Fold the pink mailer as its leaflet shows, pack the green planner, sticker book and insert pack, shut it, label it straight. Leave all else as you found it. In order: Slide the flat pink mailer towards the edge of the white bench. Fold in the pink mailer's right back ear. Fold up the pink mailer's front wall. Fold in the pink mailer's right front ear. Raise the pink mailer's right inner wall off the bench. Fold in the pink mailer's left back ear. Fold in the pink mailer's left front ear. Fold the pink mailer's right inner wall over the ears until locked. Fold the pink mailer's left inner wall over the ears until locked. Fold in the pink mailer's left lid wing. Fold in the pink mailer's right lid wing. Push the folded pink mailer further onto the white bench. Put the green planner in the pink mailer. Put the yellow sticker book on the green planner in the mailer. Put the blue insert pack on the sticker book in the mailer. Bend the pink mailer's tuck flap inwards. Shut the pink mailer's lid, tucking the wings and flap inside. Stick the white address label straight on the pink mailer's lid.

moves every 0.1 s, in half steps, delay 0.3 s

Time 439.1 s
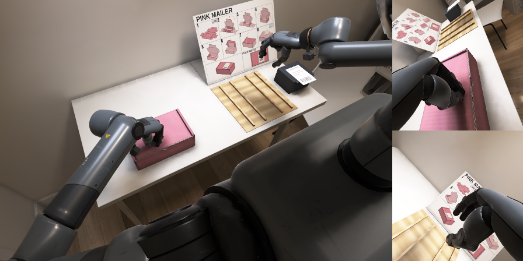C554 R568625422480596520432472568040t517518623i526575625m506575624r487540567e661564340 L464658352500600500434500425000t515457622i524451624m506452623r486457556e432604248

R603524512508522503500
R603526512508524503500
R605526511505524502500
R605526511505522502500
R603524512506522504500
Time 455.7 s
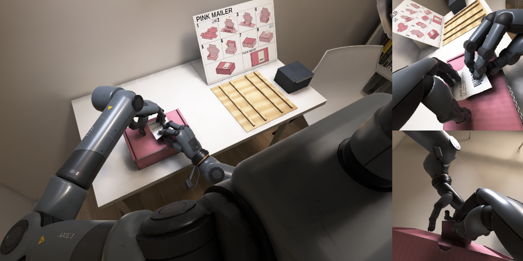C554 R471652356419532550491410543000t516541623i524553625m506557623r486543557e597645298 L459657368496600495434494425059t517492624i527415625m506417624r487460567e432605267

Rt500501500i500499500m500501500 Lm500496501
Rt500499500i500501500
Rt500499500i500502500m500501500
Rt500498500i500502500m500502500 Lm500496502
Rt500497500i500503500m500503500 Lm500495502
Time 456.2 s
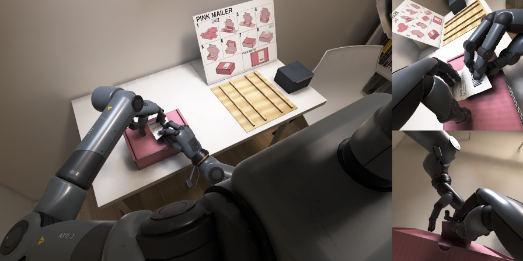C554 R471651356419532550491410543000t516541623i524553625m506557623r486543557e597645298 L459657368496600496434494425059t517492624i527415625m506416624r487460567e432605266

Rt501493500i501507500m500506501r500499502
Rt501490500i501509500m500507501r500499505
Rt502490500m500505501r500499505
Rt502491500m500501501r500499505 Lm500494501
Ri500501500m500498501r500499505
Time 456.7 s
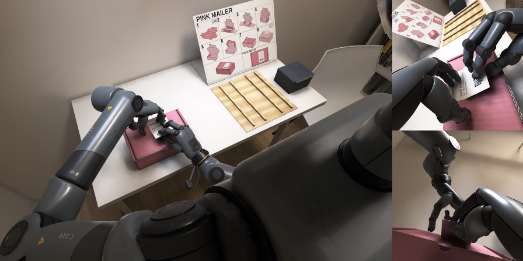C554 R471651356419532550491410543006t516537623i524557625m506561623r486543557e597645298 L459657368496600496434494425060t517492624i527415625m506416624r487460567e432605266

R500500496r500499504
R503498492m500499500r500499503
R506494484t502501501 Lm500493502
R512490473t503503500
R520486465t503505500 Lm500493502
